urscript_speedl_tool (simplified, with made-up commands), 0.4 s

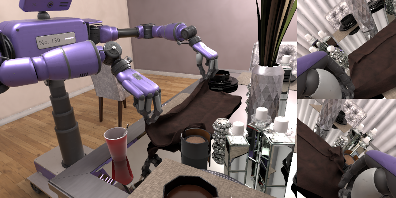R -38 450 900, 0 100 0, 85 0 -52, 0, tips 30 72 215, 42 97 219, 11 95 217, -18 75 98, -39 73 88. L 374 450 1489, -1 100 0, -77 -1 63, 0, tips 28 -74 215, 40 -90 217, 11 -96 218, -18 -75 98, -39 -74 89. Camera 568, -3 37 93, 100 8 0

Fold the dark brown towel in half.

right: speedl(in_tool([0.000, 0.009, -0.030, 0.00, 0.00, 0.00]), a=5)
right: rq_move(255)
right: set_thumb([0.000, 0.000, 0.000])
right: set_index([0.000, 0.000, 0.000])
right: set_middle([0.000, 0.000, 0.000])
right: set_ring([0.000, 0.000, 0.000])
right: set_little([0.000, 0.000, 0.000])
left: speedl(in_tool([-0.001, -0.012, -0.030, 0.03, -0.01, 0.00]), a=5)
left: rq_move(255)
left: set_thumb([0.000, 0.000, 0.000])
left: set_index([0.000, 0.000, 0.000])
left: set_middle([0.000, 0.000, 0.000])
left: set_ring([0.000, 0.000, 0.000])
left: set_little([0.000, 0.000, 0.000])
